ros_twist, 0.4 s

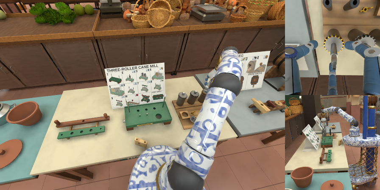R 550 -372 162, 0 -1 -100, 43 90 -1, 67, tips 0 -45 147, 35 20 146, -34 20 146. Base. Head -5 48. Camera 19 144 722, 67 -6 -74, -9 -100 0

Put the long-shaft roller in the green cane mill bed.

twist: {linear: {x: 0.002, y: -0.003, z: 0.001}, angular: {x: 0.00, y: 0.00, z: 0.00}}
gripper: {position: 0.073}
thumb: {thumb_x: 0.000, thumb_y: 0.003, thumb_z: 0.001}
index: {index_x: 0.011, index_y: 0.009, index_z: 0.003}
middle: {middle_x: -0.012, middle_y: 0.007, middle_z: 0.002}
cmd_vel: {linear: {x: 0.000, y: 0.000}, angular: {z: 0.000}}
head: {pan: 0.00, tilt: 0.00}
